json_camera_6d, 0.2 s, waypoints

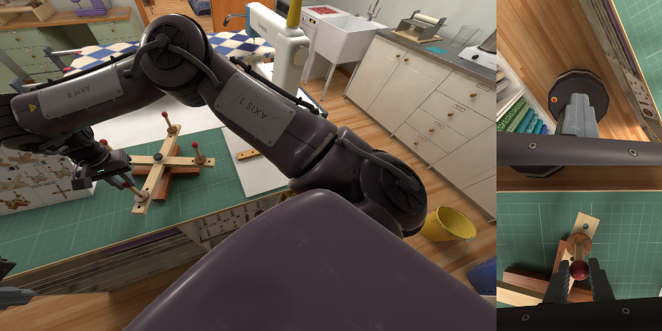R -382 57 517, -1 59 81, -92 32 -24, 23. L -419 243 306, -1 58 81, 27 -78 56, 0. Base. Head -44 54. Camera 655, 0 -59 -81
{"right": {"position": [-0.382, 0.057, 0.517], "rotation": [0.395, 0.746, -0.536, -0.919, 0.317, -0.235], "gripper": 0.023}, "left": {"position": [-0.419, 0.243, 0.306], "rotation": [-0.962, -0.226, 0.156, 0.275, -0.780, 0.563], "gripper": 0.000}, "base": [0.000, 0.000, 0.000], "head": [-0.764, 0.943]}

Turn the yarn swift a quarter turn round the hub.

{"right": {"position": [-0.382, 0.058, 0.517], "rotation": [0.395, 0.746, -0.536, -0.919, 0.317, -0.235], "gripper": 0.000}, "left": {"position": [-0.419, 0.243, 0.306], "rotation": [-0.962, -0.226, 0.156, 0.274, -0.780, 0.563], "gripper": 0.000}, "base": [0.000, 0.000, 0.000], "head": [-0.763, 0.943]}
